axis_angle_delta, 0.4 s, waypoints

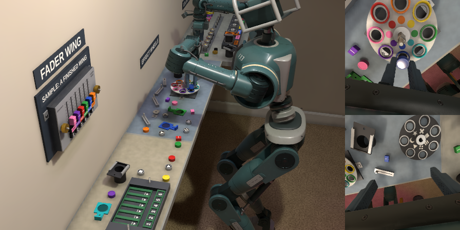R 369 -337 1018, 0 0 -100, -2 -100 0, 110. L 351 -55 923, 0 1 -100, -87 -49 0, 24. Base. Camera 6 1742 1885, 20 -83 -53, -97 -23 0

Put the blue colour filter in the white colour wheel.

right position: 0.0 0.0 0.0
left position: 0.0 0.0 -1.2; gripper: 1.5
base: 0.0 0.0 0.0
